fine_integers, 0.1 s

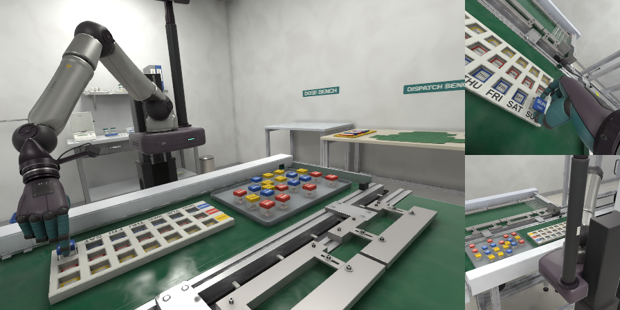R 513 -386 39, 0 0 -100, 100 -1 0, 20, tips 16 23 124, 16 72 125, 6 45 63, -10 42 57, -22 41 52. Base. Camera 1067 -345 286, -80 56 -21, 59 81 -8
51276,-38556,3895,22277,22123,-47,2010,1588,2344,12430,1581,7201,12516,626,4509,6304,-996,4233,5676,-2166,4131,5150,0,0,0

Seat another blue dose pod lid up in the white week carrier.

51320,-38410,5022,22273,22122,-45,2096,1490,2191,12430,1485,7152,12517,626,4447,6934,-997,4067,6191,-2118,3917,5532,-12,0,1
